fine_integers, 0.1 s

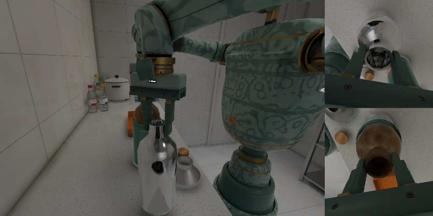R 528 4 276, -1 0 -100, 100 -1 -1, 42. L 527 230 264, -1 1 -100, 80 -60 -1, 41. Base. Camera 585 541 412, -20 -93 -31, -98 21 2
52826,355,27627,-22279,-22094,56,4152,52729,22980,26368,-27977,-13990,11,4131,0,0,0

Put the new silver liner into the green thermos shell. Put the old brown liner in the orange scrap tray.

52766,360,32865,-22290,-22117,-50,3127,52733,22902,31932,-28001,-14015,-80,3137,7,23,-3
